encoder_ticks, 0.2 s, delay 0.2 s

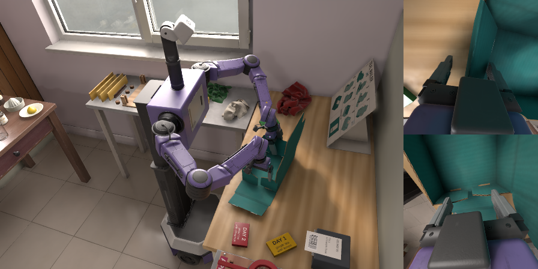R joints 80 46 86 111 -73 -91 15, 455 -123 92, 4 11 -99, 98 -21 2, 93. L joints 84 43 72 108 -97 -72 81, 503 132 40, 28 -7 -96, -21 -98 0, 82. Torso joints 825. Base. Camera 611 -1069 1219, -31 68 -66, 94 32 -11
2958,2575,3032,3314,1219,1014,2213,93,3008,2536,2865,3273,950,1227,2974,82,825,0,0,2048

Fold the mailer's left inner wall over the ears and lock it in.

2948,2567,3027,3293,1219,1018,2201,94,2997,2530,2862,3254,939,1244,2956,42,824,0,0,2048
